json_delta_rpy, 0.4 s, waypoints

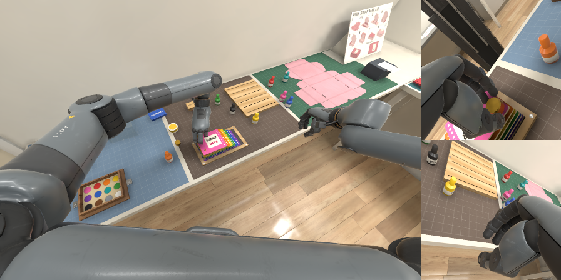R 521 -335 154, 0 1 -100, 100 7 0, 21, tips 17 28 123, 25 66 125, 6 66 124, -13 40 67. L 511 81 84, -4 0 -100, 100 6 -4, 27, tips 17 -26 123, 26 -70 124, 6 -69 124, -13 -42 57. Base. Head 4 56. Camera 121 5 640, 56 4 -83, 7 -100 0

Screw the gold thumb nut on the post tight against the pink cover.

{"right": {"position": {"x": 0.0, "y": 0.1, "z": 0.0}, "thumb": {"thumb_x": 0.1, "thumb_y": -0.1, "thumb_z": 0.0}, "index": {"index_x": -0.3, "index_y": 0.0, "index_z": 0.0}, "middle": {"middle_x": 0.0, "middle_y": 0.8, "middle_z": -0.1}, "ring": {"ring_x": 0.0, "ring_y": 0.0, "ring_z": 0.1}}, "left": {"position": {"x": -0.7, "y": 1.0, "z": -0.1}, "rotation": {"roll": 0.0, "pitch": -0.5, "yaw": 12.3}, "grip": 0.33, "thumb": {"thumb_x": 0.0, "thumb_y": 3.0, "thumb_z": 0.0}, "index": {"index_x": -0.2, "index_y": -0.6, "index_z": 0.0}, "middle": {"middle_x": 0.0, "middle_y": -2.0, "middle_z": 0.0}, "ring": {"ring_x": 0.1, "ring_y": 2.4, "ring_z": 6.9}}}
